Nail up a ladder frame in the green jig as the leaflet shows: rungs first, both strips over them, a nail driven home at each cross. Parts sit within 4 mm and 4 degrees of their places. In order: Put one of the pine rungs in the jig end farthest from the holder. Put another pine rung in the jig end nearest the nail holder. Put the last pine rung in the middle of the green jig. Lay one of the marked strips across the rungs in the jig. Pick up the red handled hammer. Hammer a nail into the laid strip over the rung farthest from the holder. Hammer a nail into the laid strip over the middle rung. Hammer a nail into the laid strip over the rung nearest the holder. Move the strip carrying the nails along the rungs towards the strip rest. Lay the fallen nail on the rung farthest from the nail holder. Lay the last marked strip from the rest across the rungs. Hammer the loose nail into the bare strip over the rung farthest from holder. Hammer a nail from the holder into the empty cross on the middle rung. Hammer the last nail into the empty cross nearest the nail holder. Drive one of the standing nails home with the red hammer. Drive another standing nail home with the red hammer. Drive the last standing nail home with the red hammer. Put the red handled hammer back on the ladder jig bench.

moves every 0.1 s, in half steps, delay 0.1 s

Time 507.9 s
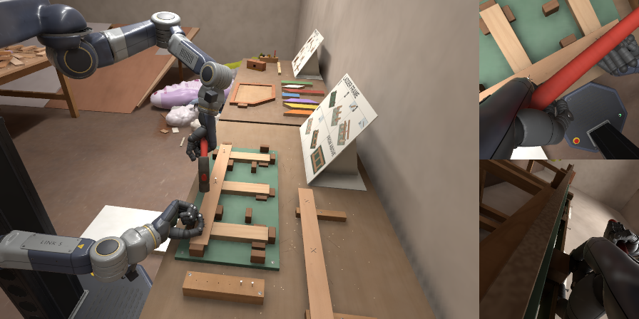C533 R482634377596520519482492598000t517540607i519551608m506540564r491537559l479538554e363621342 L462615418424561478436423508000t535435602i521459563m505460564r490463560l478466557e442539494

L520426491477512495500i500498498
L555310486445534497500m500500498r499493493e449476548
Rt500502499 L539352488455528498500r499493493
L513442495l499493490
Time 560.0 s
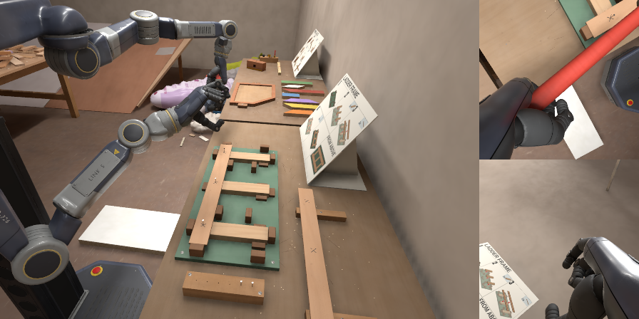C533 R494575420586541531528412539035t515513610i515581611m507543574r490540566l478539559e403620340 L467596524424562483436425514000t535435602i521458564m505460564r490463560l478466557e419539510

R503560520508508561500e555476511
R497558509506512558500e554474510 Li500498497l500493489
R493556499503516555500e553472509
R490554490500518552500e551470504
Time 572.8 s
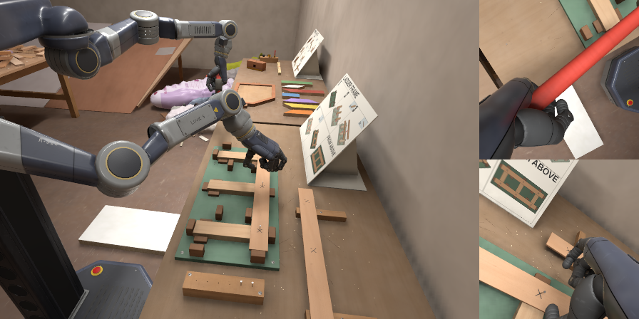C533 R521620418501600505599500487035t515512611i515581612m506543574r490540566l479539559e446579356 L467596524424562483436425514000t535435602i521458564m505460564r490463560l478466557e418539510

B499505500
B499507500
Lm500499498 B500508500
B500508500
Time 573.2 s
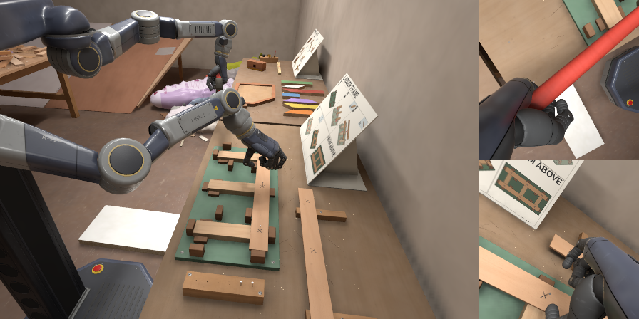C533 R521620421501600505599500487035t515512611i515581612m506543574r490540566l479539559e446579359 L467596527424562483436425514000t535435602i521458564m506460564r490463560l478466557e418539513

B499509500
B499509500
Li500498498 B500510500
Lm499499498 B500510500
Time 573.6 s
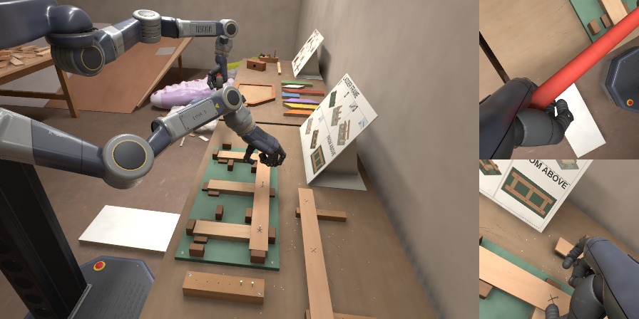C533 R522620425501600505599500487035t515512611i515581612m506543574r490540566l479539559e446579362 L467596531424562483436425514000t535435602i521458564m506460564r490463560l478466557e418539516

B499510500
B499510500
B499510500
Lm500499498 B499510500
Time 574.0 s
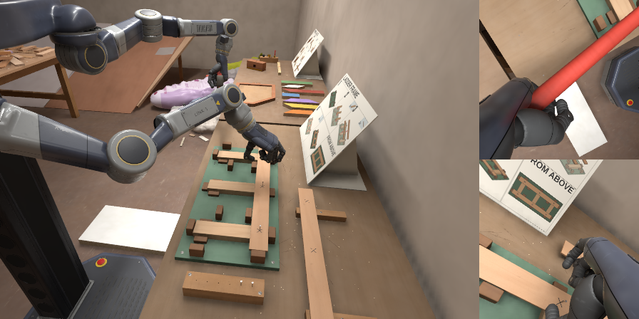C533 R522620430501600505599500487035t515512611i515581612m506543574r490540566l479539559e446579367 L467596536424562483436425514000t535435602i521458564m505460564r490463560l478466557e419539521

B500510500
Li500499497 B500509500
B499508500
B499507500
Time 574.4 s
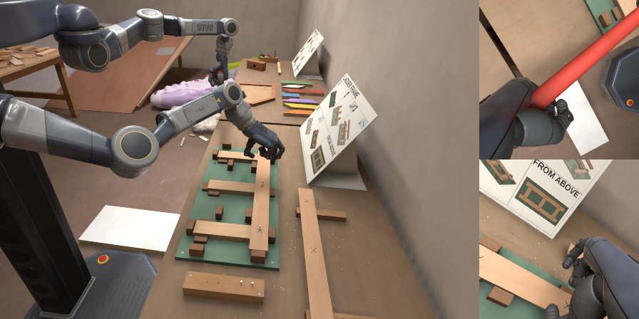C533 R522620434501600505599500487035t515512611i515581612m506543574r490540566l479539559e447579371 L468596540424562483436425514000t535435602i521458564m505460564r490463560l478466557e419539525

B500506500
B500505500
B500505500
Lm501499498 B500504500
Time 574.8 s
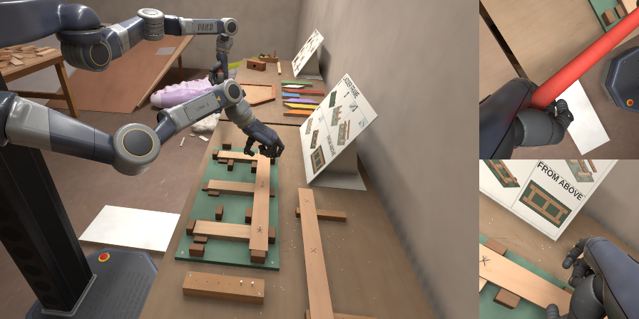C533 R522620436501600505599500487035t515512611i515581612m506543574r490540566l479539559e447579374 L468596542424562483436425514000t535435602i521458564m505460564r490463560l478466557e419539528

L497498497500500500500 B500494500
Ll499494490 B500487500
Lm500499498 B501489500
L496490490
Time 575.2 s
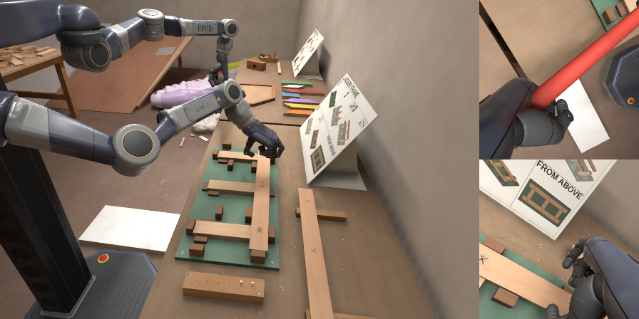C533 R522620434501600505599500487035t515512611i515581612m506543574r490540566l479539559e446579372 L467596540423562484436424513000t535435602i521458564m506460564r490463560l478466557e419539526

hold
hold
hold
Lm499499498l500493489
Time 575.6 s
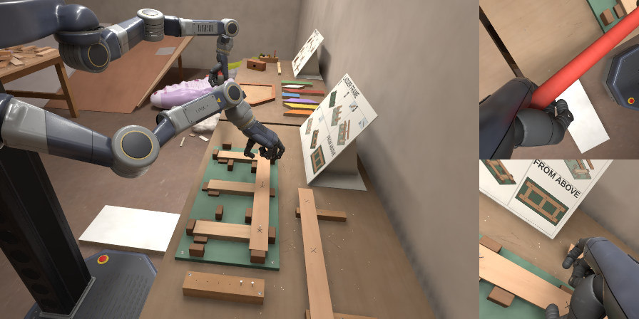C533 R522620434501600505599500487035t515512611i515581612m506543574r490540566l479539559e447578371 L468597540423562484436424513000t535435602i521458564m506460564r490463560l478466557e419539525

hold
hold
hold
hold
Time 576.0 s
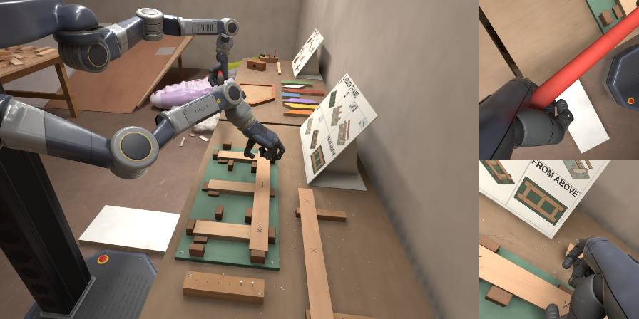C533 R522620433501600505599500487035t515512611i515581612m506543574r490540566l479539559e447579371 L468596539423562484436424513000t535435602i521458564m505460564r490463560l478466557e419539525

R497498497 L496498499500500500500l500493490
hold
Lm500499498
R497498497
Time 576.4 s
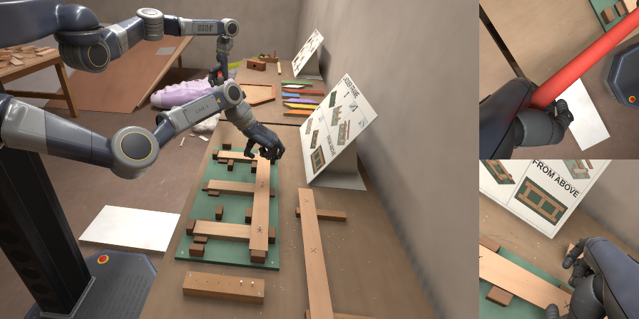C533 R522620433501600505599500487035t515512611i515581612m506543574r490540566l479539559e447579371 L467596540422561485437423512000t535435602i521458564m505460564r490463560l478466557e419538525

hold
Lm501499498
hold
L498496496i500498497
B500502500
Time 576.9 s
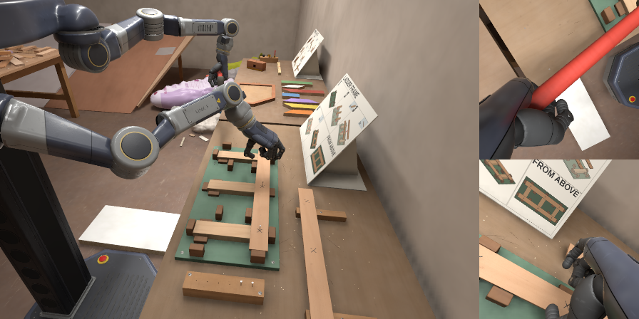C533 R522620433501600505599500487035t515512611i515581612m506543574r490540566l479539559e447579371 L467596540422561485437423512000t535435602i521458564m506460564r490463560l478466557e419538525

Lm500500498 B499511500
B498523500
B497532500
Lm499499498 B497534500
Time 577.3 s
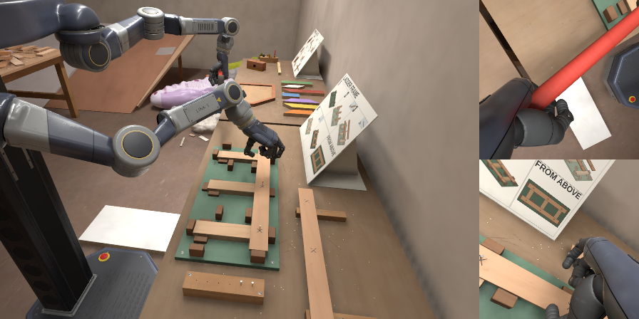C533 R522620437501600505599500487035t515512611i515581612m506543574r490540566l479539559e447579376 L468595543422562486437423511000t535435602i520458564m506460564r490463560l478466557e419539530

B498527500
L498494493500500500500 B500497500
B501480500
B502480502
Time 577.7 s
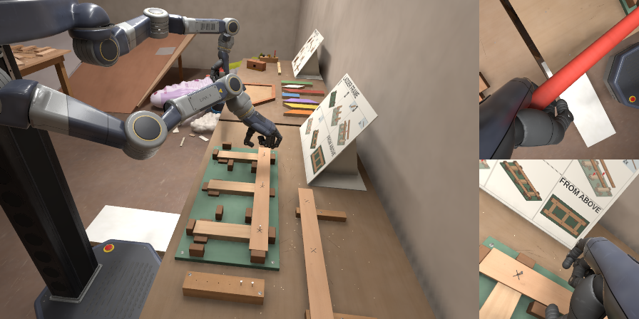C533 R522620450501600503599500487035t515512611i515581612m506543574r490540566l479539559e446579385 L468598557422561485437423512000t535435602i520458564m505460564r490463560l478466557e419538539

hold
Lm500499499
Li500499497l499493490
L496506513
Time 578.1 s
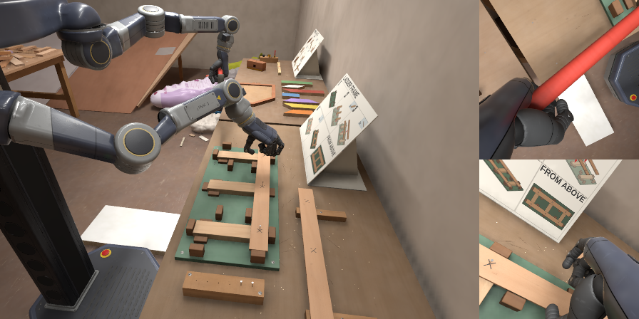C533 R522620440501600506599500487035t515512611i515581612m506543574r490540566l479539559e447579380 L468595546422561487438423510000t535435602i520458564m505460564r490463560l478466557e420538533

L496492493497500497500
hold
Lm501499498
hold
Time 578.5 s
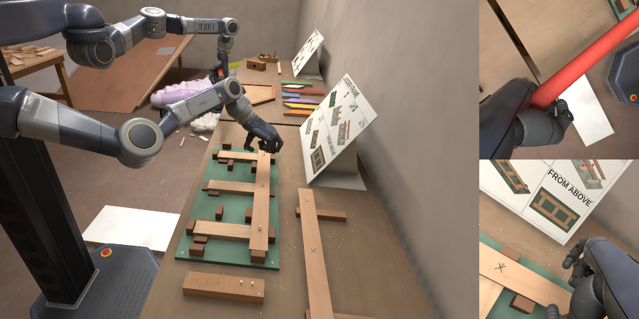C533 R522620442501600505599500487035t515512611i515581612m506543574r490540566l479539559e447579380 L467596549422561487438423510000t535435602i520458564m505460564r490463560l478466557e419538534

L497502503l500493490
R497498500 L497500500500500500500m500499498
hold
hold
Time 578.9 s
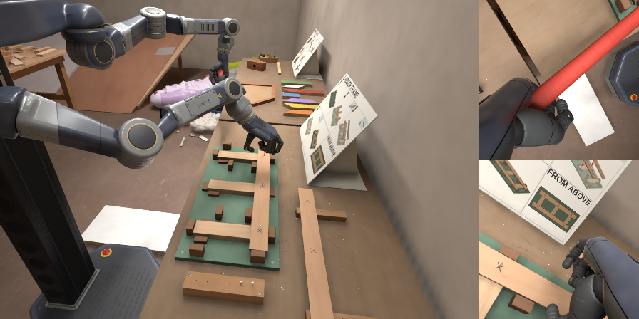C533 R522620443501600505599500487035t515512611i515581612m506543574r490540566l479539559e447579380 L467597549422561487438422510000t535435602i520458564m506460564r490463560l478466557e419538534

Li501498497
hold
hold
Lm499499498
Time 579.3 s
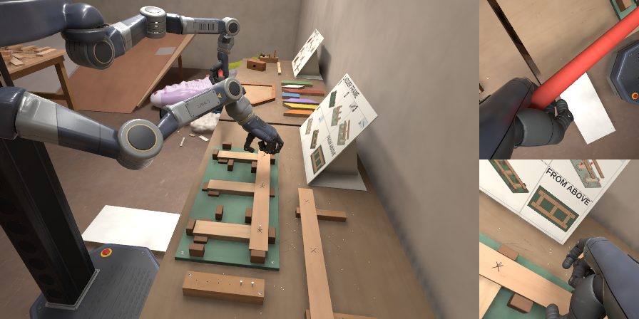C533 R522620442501600505599500487035t515512611i515581612m506543574r490540566l479539559e447579380 L467596549421561488438422509000t535435602i521458564m506460564r490463560l478466557e419538534

hold
hold
Ll500493491 B500501500
Lm500499498 B500503500
Li500499497 B500506500
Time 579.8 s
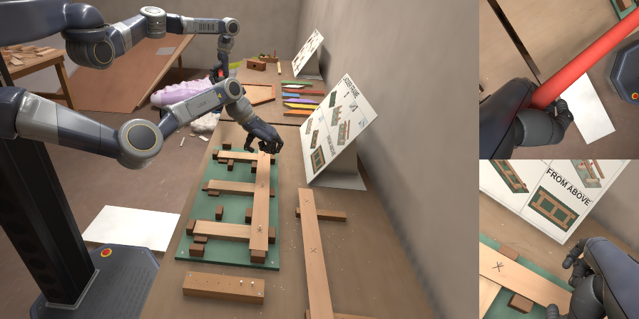C533 R522620442501600505599500487035t515512611i515581612m506543574r490540566l479539559e447579380 L467596549421561488438422509000t535435602i521458564m505460564r490463560l478466557e419538534

B501508500
B501509500
B501509500
B500507500
